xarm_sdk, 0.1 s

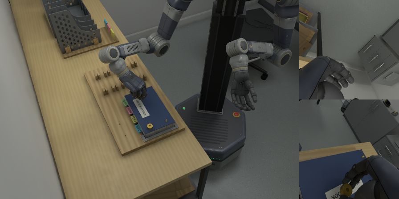R 392 -377 873, 0 0 -100, 30 95 0, 17, tips 15 30 124, 24 62 126, 6 62 125, -10 43 56, -22 42 51. L 460 102 980, 94 34 2, -4 6 100, 30, tips 15 -24 124, 21 -69 126, 4 -69 125, -13 -70 122, -28 -72 109. Base. Camera 1238 -129 1843, -64 -15 -75, -18 98 -3
right.set_servo_cartesian([391.6, -376.9, 873.2, -179.8, 0.2, 162.4])
right.set_gripper_position(151)
right.move_thumb(15.4, 30.2, 124.0)
right.move_index(23.6, 62.3, 125.6)
right.move_middle(6.1, 62.2, 124.9)
right.move_ring(-10.2, 42.8, 55.7)
right.move_little(-22.0, 41.6, 50.7)
left.set_servo_cartesian([459.6, 102.5, 979.5, 89.1, 3.9, 110.0])
left.set_gripper_position(264)
left.move_thumb(15.2, -24.2, 124.5)
left.move_index(21.0, -69.0, 125.6)
left.move_middle(4.0, -69.1, 125.3)
left.move_ring(-12.5, -69.8, 121.7)
left.move_little(-27.6, -71.6, 109.0)
base.move(0.0, 0.0, 0.0)

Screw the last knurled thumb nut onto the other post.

right.set_servo_cartesian([420.2, -330.6, 873.3, -180.1, 0.1, 171.7])
right.set_gripper_position(19)
right.move_thumb(16.5, 42.5, 120.2)
right.move_index(22.5, 54.8, 123.2)
right.move_middle(6.0, 56.4, 122.8)
right.move_ring(-10.5, 42.3, 55.9)
right.move_little(-21.5, 41.3, 51.0)
left.set_servo_cartesian([459.3, 102.4, 979.6, 89.1, 3.9, 110.0])
left.set_gripper_position(265)
left.move_thumb(15.3, -24.0, 124.5)
left.move_index(20.9, -68.9, 125.6)
left.move_middle(4.1, -69.2, 125.3)
left.move_ring(-12.5, -69.5, 121.7)
left.move_little(-27.7, -71.8, 109.0)
base.move(-0.1, 0.0, 0.0)
